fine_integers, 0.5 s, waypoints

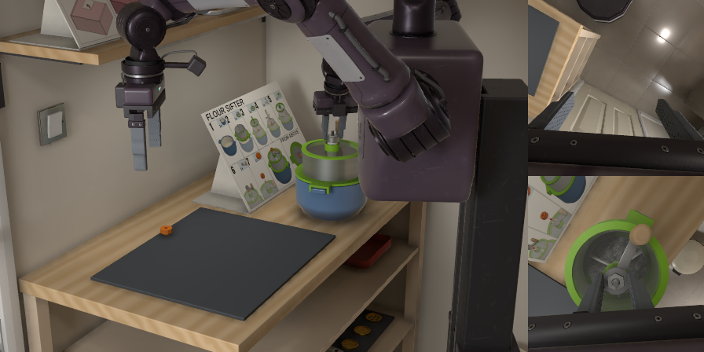R 180 -733 222, 6 -22 -97, -97 -25 0, 31. L 491 145 465, 0 0 -100, 0 100 0, 110. Base. Camera 198 1490 927, 7 -93 -35, -100 -7 0
18012,-73315,22218,23611,-18328,2752,3142,49133,14504,46526,6,-31398,-19,11000,0,0,0

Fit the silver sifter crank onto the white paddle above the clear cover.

18019,-73331,22013,23528,-18427,2722,4242,49163,14402,46524,5,-31391,-41,11000,-7,7,-5
